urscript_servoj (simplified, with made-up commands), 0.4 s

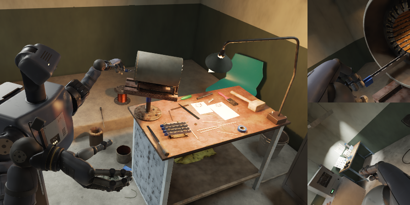R joints 62 44 -1 128 52 -92 116, 509 -253 644, 65 76 -9, 75 -65 -10, 96, tips 15 -12 123, 21 106 124, 4 106 125, -13 107 122, -28 104 102. L joints -35 26 98 116 30 -68 25, 60 776 341, 25 50 -83, 0 -86 -52, 16, tips 15 -31 124, 21 -62 125, 4 -62 125, -12 -63 122, -27 -66 110. Torso joints 728. Base. Camera 721 -706 1135, -23 81 -54, 94 32 7
right: servoj([1.0768, 0.7650, -0.0142, 2.2260, 0.8992, -1.6081, 2.0291])
right: rq_move(0)
right: set_thumb([0.015, -0.012, 0.123])
right: set_index([0.021, 0.106, 0.124])
right: set_middle([0.004, 0.106, 0.125])
right: set_ring([-0.013, 0.107, 0.122])
right: set_little([-0.028, 0.104, 0.102])
left: servoj([-0.6087, 0.4500, 1.7184, 2.0212, 0.5301, -1.1874, 0.4434])
left: rq_move(212)
left: set_thumb([0.015, -0.031, 0.124])
left: set_index([0.021, -0.062, 0.125])
left: set_middle([0.004, -0.062, 0.125])
left: set_ring([-0.012, -0.063, 0.122])
left: set_little([-0.027, -0.066, 0.110])
set_torso([0.728])
set_base([0.000, 0.000, 0.0000])

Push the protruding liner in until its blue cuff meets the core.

left: servoj([-0.5319, 0.5705, 1.5599, 1.9813, 0.3799, -1.2179, 0.5494])
left: rq_move(211)
left: set_index([0.021, -0.062, 0.126])
left: set_middle([0.004, -0.063, 0.125])
set_base([0.000, 0.000, -0.0007])
